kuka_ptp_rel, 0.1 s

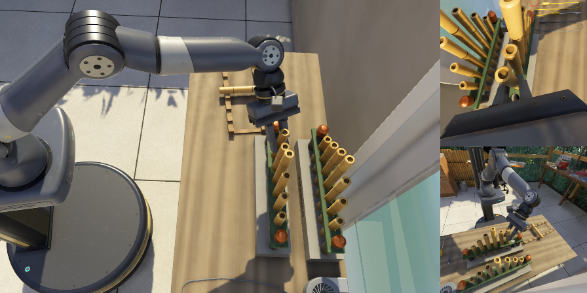R joints -4 61 39 139 -76 -91, 724 -93 175, 16 -62 -77, -97 -25 0, 21. Torso joints 478. Base. Camera 508 -436 903, 9 44 -89, 99 -15 3

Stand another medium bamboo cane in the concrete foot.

PTP_REL {A1 0.01, A2 0.48, A3 0.43, A4 -0.17, A5 0.70, A6 0.61}
GRIP(0.0)
